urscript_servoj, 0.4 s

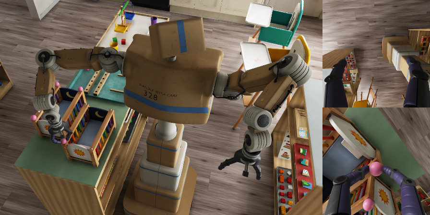R joints 69 82 -96 106 -65 -10 155, 251 -502 190, 0 0 -100, 72 -69 0, 25, tips 0 -21 146, 0 20 146. L joints -18 146 15 120 -47 37 -118, 324 373 455, 0 0 -100, 0 -100 0, 126, tips 0 75 146, 0 -74 147. Torso joints 699. Base. Camera 916 183 1439, -63 -15 -76, -27 96 4
servoj([1.1968, 1.4344, -1.6710, 1.8428, -1.1265, -0.1721, 2.7034]) # right
rq_move(204) # right
set_thumb([0.000, -0.021, 0.146]) # right
set_index([0.000, 0.020, 0.146]) # right
servoj([-0.3209, 2.5557, 0.2600, 2.0916, -0.8263, 0.6444, -2.0554]) # left
rq_move(0) # left
set_thumb([0.000, 0.075, 0.146]) # left
set_index([0.000, -0.074, 0.147]) # left
set_torso([0.699])
set_base([0.000, 0.000, 0.0000])

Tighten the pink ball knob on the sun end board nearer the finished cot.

servoj([1.1871, 1.4331, -1.6619, 1.8427, -1.1271, -0.1725, 2.8263]) # right
rq_move(187) # right
set_thumb([0.000, -0.026, 0.146]) # right
set_index([0.000, 0.024, 0.147]) # right
set_base([0.000, 0.000, 0.0004])
